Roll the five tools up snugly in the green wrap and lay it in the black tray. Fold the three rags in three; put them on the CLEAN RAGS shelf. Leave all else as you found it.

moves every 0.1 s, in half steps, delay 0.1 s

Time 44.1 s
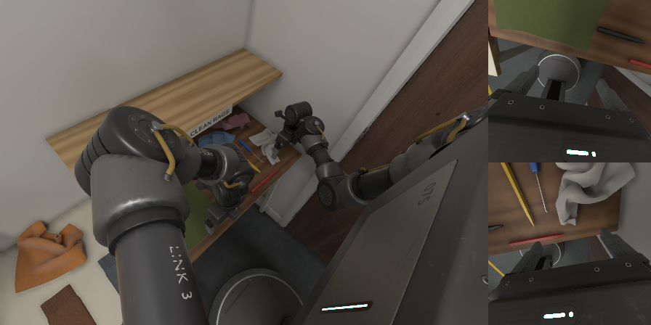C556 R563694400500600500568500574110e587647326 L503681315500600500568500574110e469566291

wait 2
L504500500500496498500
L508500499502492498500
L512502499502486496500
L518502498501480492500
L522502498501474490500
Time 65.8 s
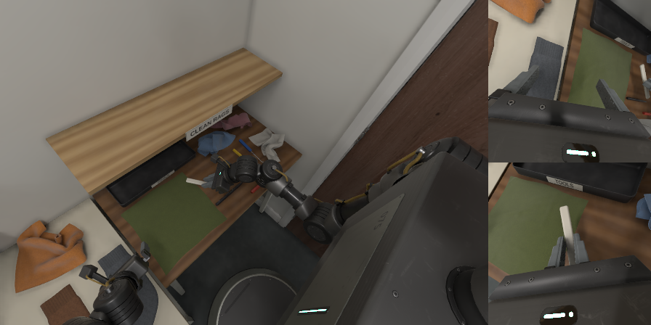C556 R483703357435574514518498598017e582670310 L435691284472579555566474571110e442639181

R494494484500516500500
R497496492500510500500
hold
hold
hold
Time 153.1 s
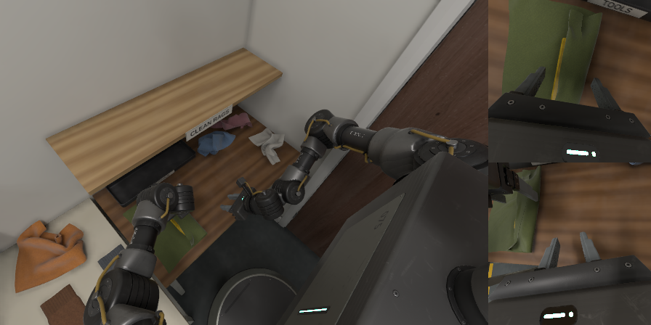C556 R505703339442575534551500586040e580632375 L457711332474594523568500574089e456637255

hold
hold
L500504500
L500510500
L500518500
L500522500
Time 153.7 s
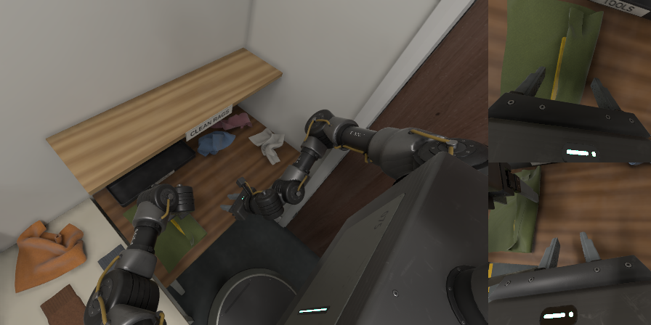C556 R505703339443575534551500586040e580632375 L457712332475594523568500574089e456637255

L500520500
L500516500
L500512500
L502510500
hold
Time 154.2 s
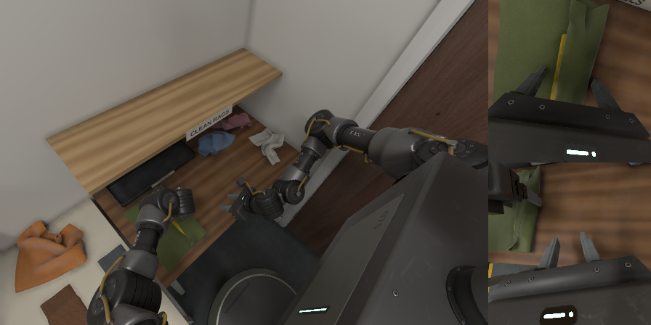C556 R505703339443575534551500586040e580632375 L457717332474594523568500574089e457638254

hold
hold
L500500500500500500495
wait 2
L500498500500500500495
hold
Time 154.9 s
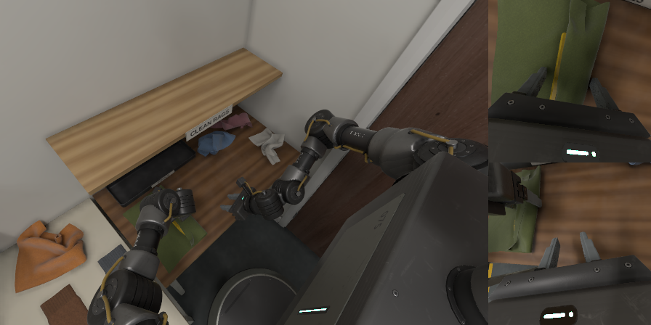C556 R505703339443575534551500586040e580632375 L457717332475594523568500573084e457639254

L500500500500500500497
L500500498500500500495
L500500500500500500495
L500500500500500500495
L502500504500500500495
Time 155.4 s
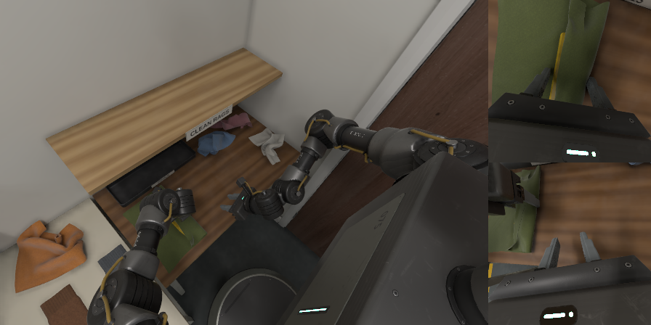C556 R505703339443575534551500586040e580632375 L457717332475594523568500574071e457639254

L505500506500500500495
L507500505500500500495
L507500505500500500495
L505500506500500500495
L505500506
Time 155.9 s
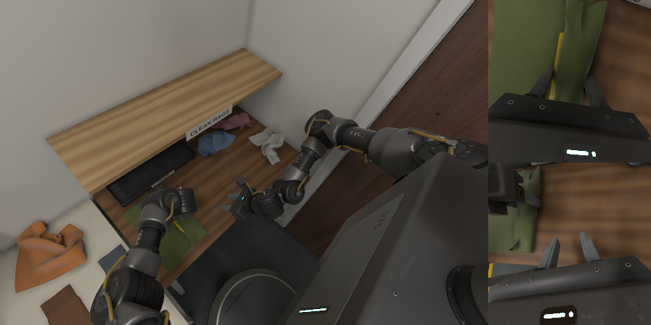C556 R505703339443575534551500586040e580632375 L458717333475594523568500573061e458639256

L502500504500500500495
L502500502
hold
hold
L500500500500500500495
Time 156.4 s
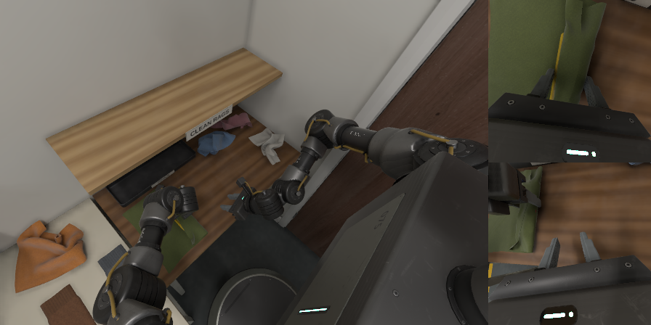C556 R505703339443575534551500586040e580632375 L459717334475594523568500573058e459638256

hold
hold
hold
hold
hold
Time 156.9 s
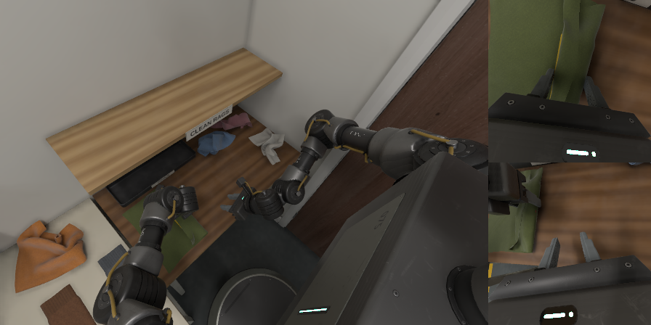C556 R505703339443575534551500586040e580632375 L459717334474594523568500573058e459638257

hold
hold
hold
hold
hold
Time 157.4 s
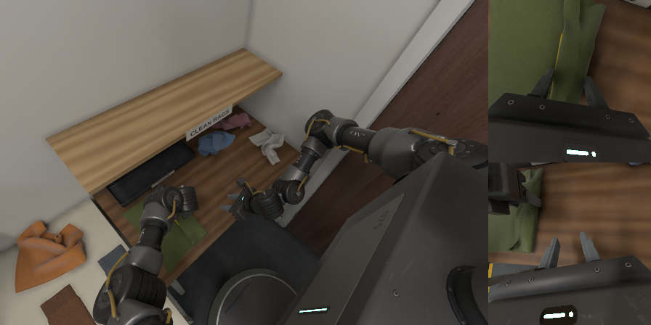C556 R505703339443575534551500586040e580632375 L459717334474594523568500573058e459638257

hold
hold
hold
hold
hold
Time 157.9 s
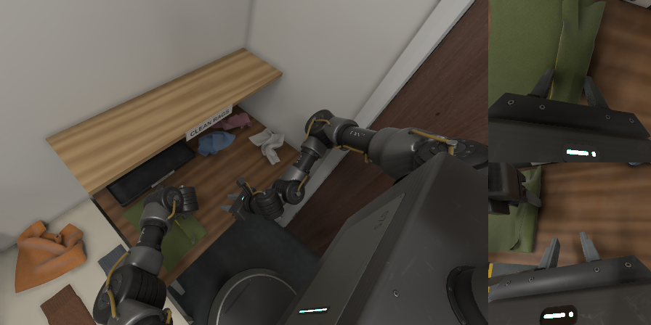C556 R505703339443575534551500586040e580632375 L459717334474594523568500573058e459638257

hold
hold
hold
hold
hold
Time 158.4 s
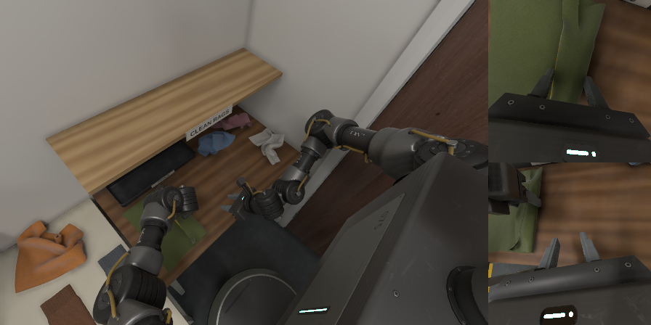C556 R505703339443575534551500586040e580632375 L459717334474594523568500573058e459638257

hold
hold
hold
hold
hold
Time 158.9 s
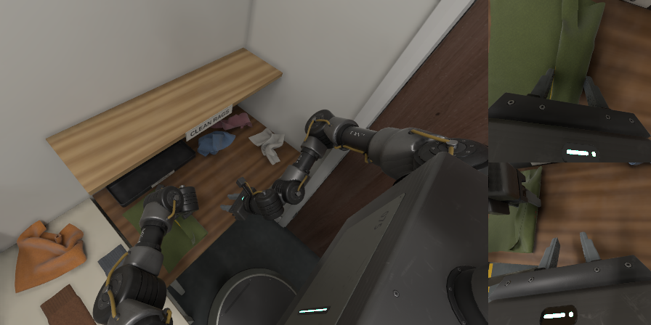C556 R505703339443575534551500586040e580632375 L459717334474594523568500573058e459638257

hold
hold
hold
hold
hold
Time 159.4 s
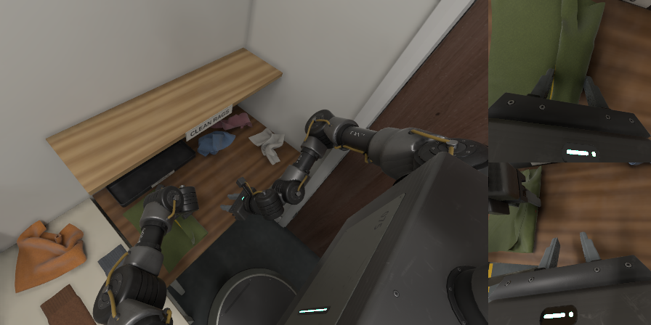C556 R505703339443575534551500586040e580632375 L459717334474594523568501573057e459638257

hold
hold
hold
L500502500500500500495
hold
hold
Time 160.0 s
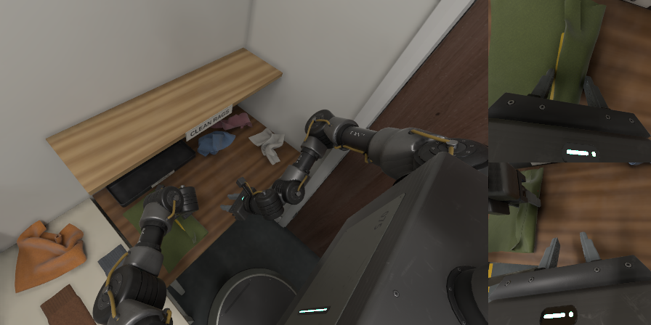C556 R505703339443575534551500586040e580632375 L459717334474594523568500573056e459638256

hold
hold
hold
hold
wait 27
L500498500505500493507
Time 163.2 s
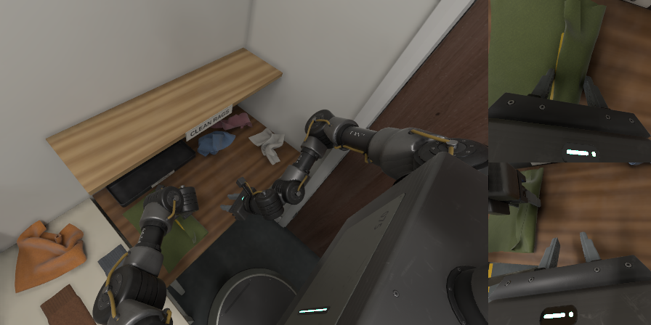C556 R505703339443575534551500586040e580632375 L459717334474594523568500573056e459638256

L500494500511500489500
L500492498517500486500e470502463
L500490498518500484500
L498490498518500484500
L498490498518500482500
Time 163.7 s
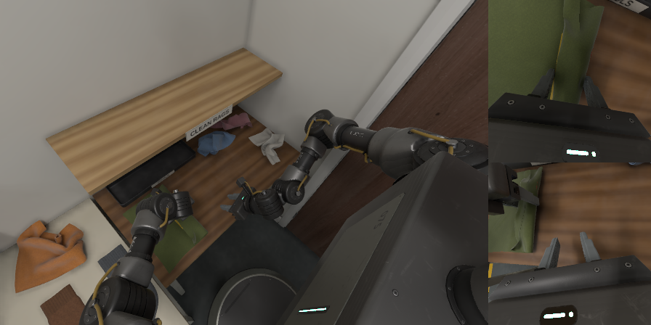C556 R505703339443575534551500586040e580632375 L459716334483593532567487573056e454639250

L498492498520500482500
L498490498520500484500
L498492496520500484500
L498492498518500484500
L498494498
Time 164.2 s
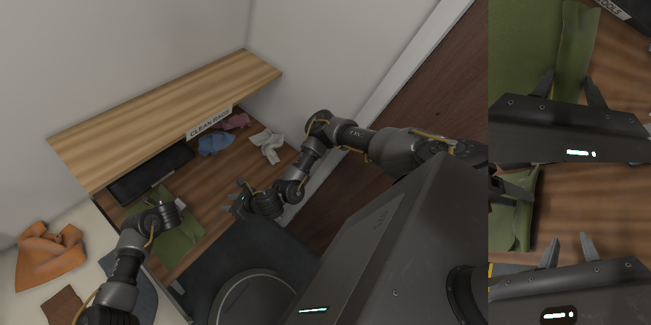C556 R505703339443575534551500586040e580632375 L459714333496588547564466569056e449642239

hold
hold
hold
hold
hold
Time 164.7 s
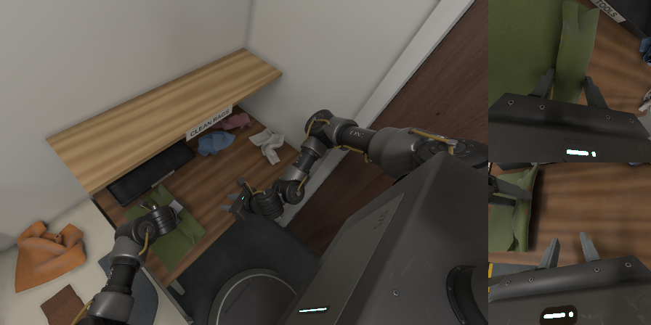C556 R505703339443575534551500586040e580632375 L458713333500586551562460568056e448642235

hold
hold
hold
hold
hold
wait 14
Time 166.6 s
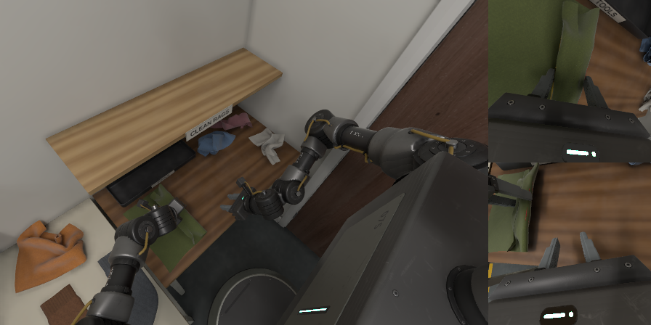C556 R505703339443575534551500586040e580632375 L458713333500586551562460568056e448642235

hold
hold
hold
hold
hold
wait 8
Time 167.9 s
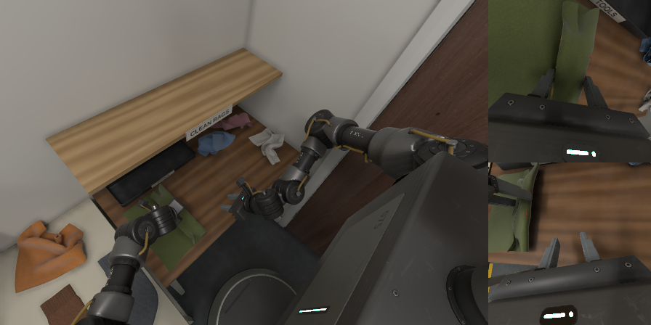C556 R505703339443575534551500586040e580632375 L458713333500586551562460568056e448642235

hold
hold
hold
hold
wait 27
L498496498507500493506
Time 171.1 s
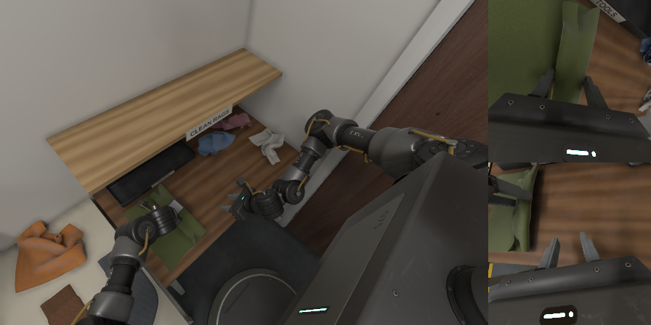C556 R505703339443575534551500586040e580632375 L458713333500586551562460568056e448642235

L498494496516500484500
L497492494522500480500
L498490496526500477500
L498490498526500477500
L498490496526500477500
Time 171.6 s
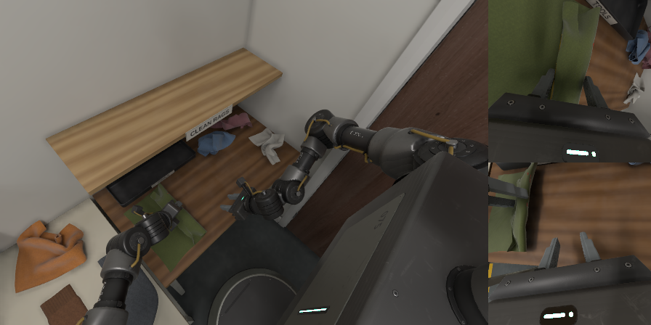C556 R505703339443575534551500586040e580632375 L458712333510578562556444561056e447645228

L498490496526500479500
L498490496524500479500
L498492498520500482500
L498494500517500486500e501504488
L500498500509500491500
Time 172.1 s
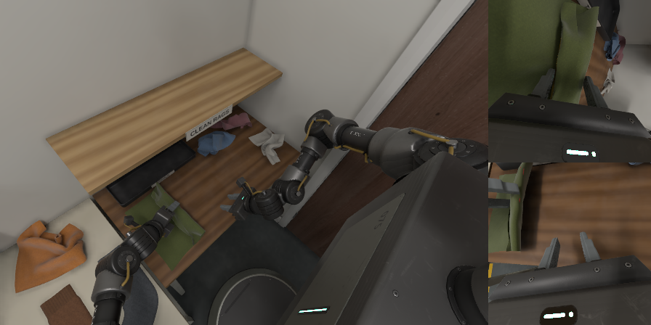C556 R505703339443575534551500586040e580632375 L457709332524559577543423547056e448648220

hold
hold
hold
hold
hold
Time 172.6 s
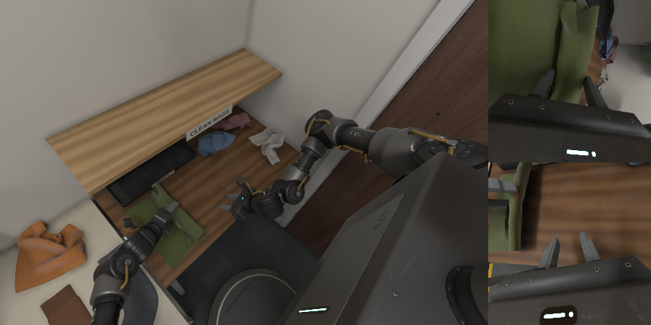C556 R505703339443575534551500586040e580632375 L457709332525557578541420545056e448648219

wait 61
L500498500502500500500
L500494500506500495500
L502490500511500491500
L502484500518500484500
L502480502524500477500
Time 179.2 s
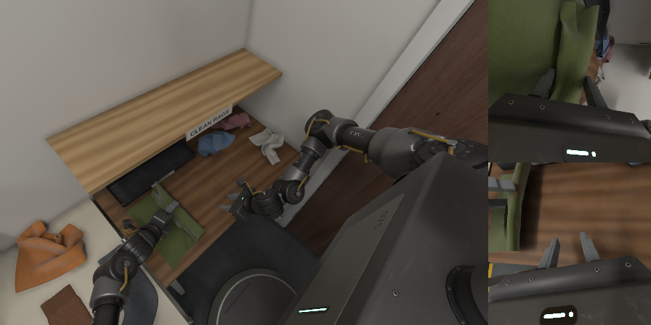C556 R505703339443575534551500586040e580632375 L458708332528552581537417540056e449648219

L500476504528500475500
L502476502528500475500
L502476502528500477500
L502476502528500477500
L502478502524500477500
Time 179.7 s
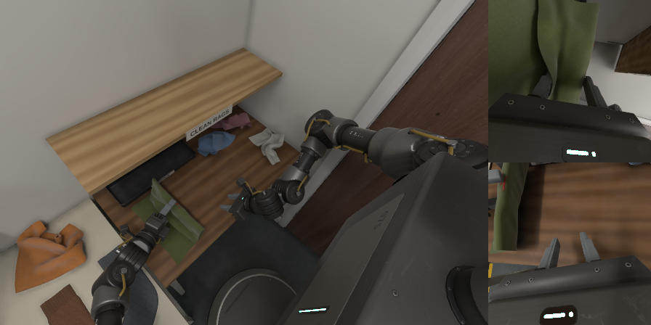C556 R505703339443575534551500586040e580632375 L458702333536525590518404520056e452651218

L502482502520500482500
L500486502515500486500
L502490500511500491500
hold
L500498500
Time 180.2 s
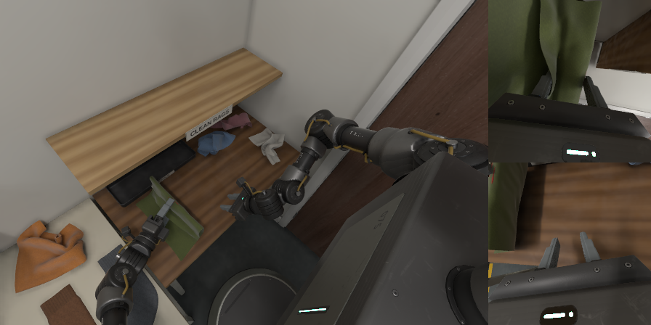C556 R505703339443575534551500586040e580632375 L458698333538507592505400505056e456653221

hold
hold
hold
hold
hold
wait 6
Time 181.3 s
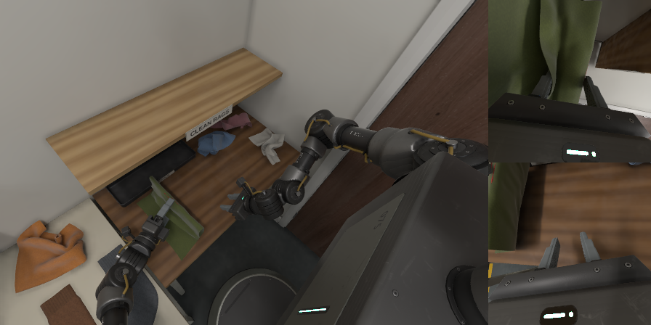C556 R505703339443575534551500586040e580632375 L458699333538507592505400505056e456653221

hold
hold
hold
hold
hold
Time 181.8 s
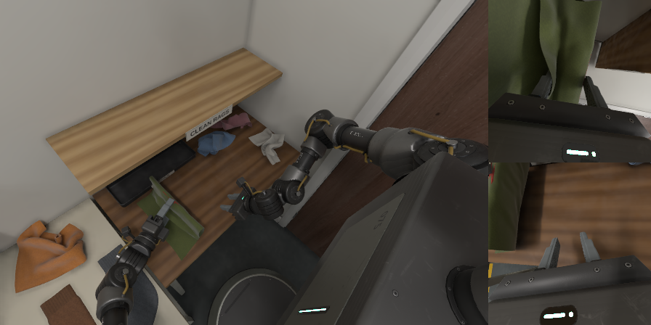C556 R505703339443575534551500586040e580632375 L458699333538507592505400505056e456653221

hold
hold
hold
hold
hold
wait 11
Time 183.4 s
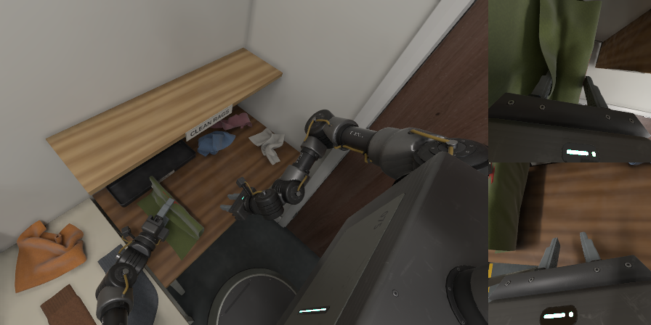C556 R505703339443575534551500586040e580632375 L458699333538507592505400505056e456653221

hold
hold
hold
hold
hold
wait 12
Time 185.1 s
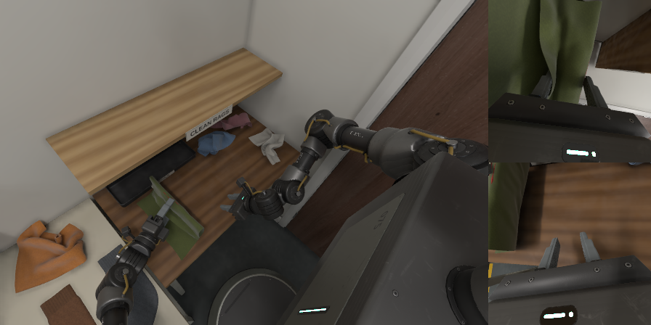C556 R505703339443575534551500586040e580632375 L458699333538507592505400505056e456653221

hold
hold
hold
hold
hold
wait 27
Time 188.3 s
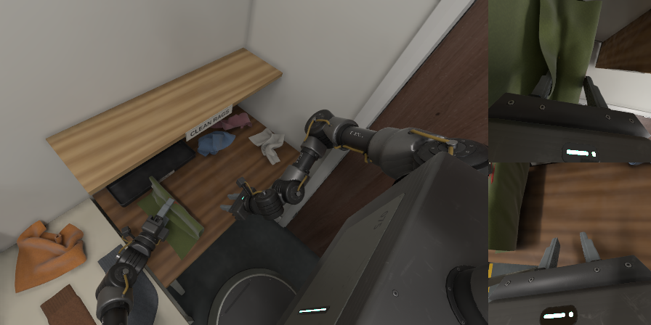C556 R505703339443575534551500586040e580632375 L458699333538507592505400505056e456653221

hold
hold
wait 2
R502500500 L504504502494500505507
L507508505489500509500
R504500500 L511512509482500516500
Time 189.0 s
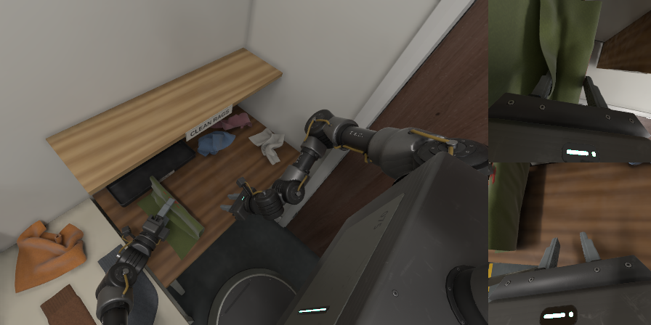C556 R505703339443575534551500586040e580632376 L459699333538512592508401509056e455653220

R506500501 L513516511476500523500
R508500501 L513518513472500525500
R508502501 L513520513472500525500
R506502501 L513518513472500525500
R506502501 L515518511472500525500e486486516
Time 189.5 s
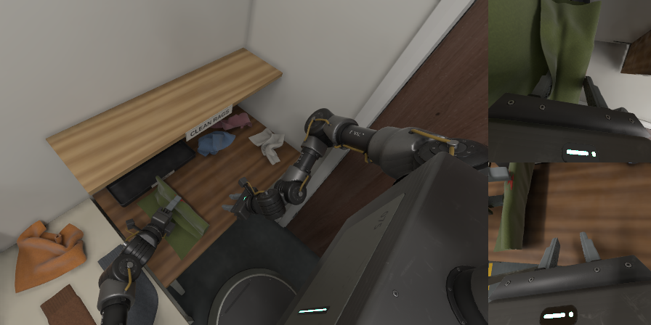C556 R507703339443575534551500586040e579632376 L462704336533536587526408528056e453652220

R508500501498500498500 L515516512472500525500
R508500499498500498497 L515516512472500525500
R508502501 L515516512472500525500
R506500501 L513514513472500525500
R506500501 L513514513472500525500
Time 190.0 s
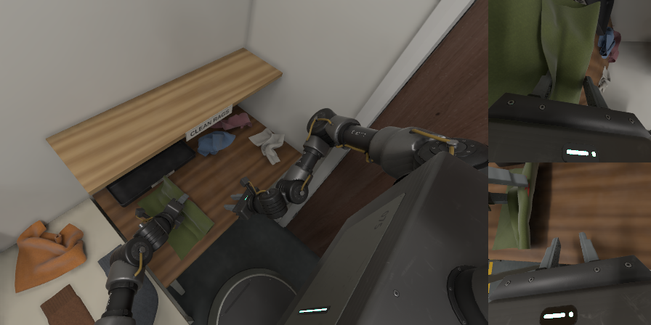C556 R508703339443575533551501586037e581632376 L465708339522562575545425549056e451649226

R506500501 L513514513472500525500
R508502499500500498500 L513514513472500525500
R508502501 L513512513472500525500
R508500501 L511512511472500525500
R506500501 L511512511472500525500e517478571
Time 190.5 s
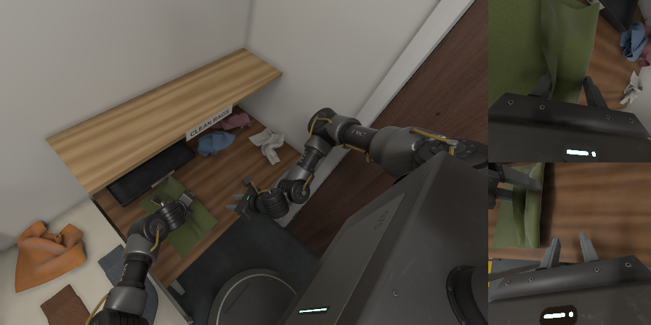C556 R510704340444576533551500586037e582631377 L468712342506581558559450564056e453646238

R506500501 L511512511472500525500
R506502501500500500497 L511512511472500525500
R508500501 L513514511470500525497
R508502499498500498500 L511512511472500525500
R506502499e504496504 L509508509478500518500
